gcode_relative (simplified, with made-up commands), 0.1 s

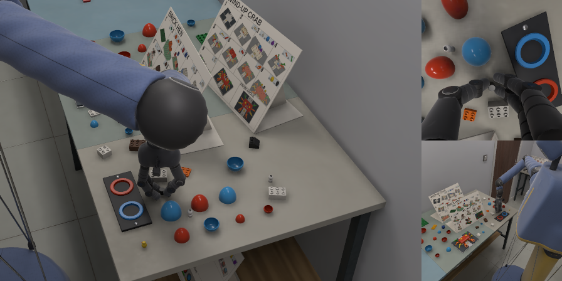R 389 -496 825, 0 0 -100, -62 78 0, 7, tips 0 -16 176, 15 12 177, -15 16 178. Base. Camera -354 -1361 1999, 55 51 -66, 68 -73 1

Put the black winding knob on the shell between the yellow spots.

G91 G1 X0.6 Y1.4 Z7.0 A0.0 B0.0 C0.0 S4.7
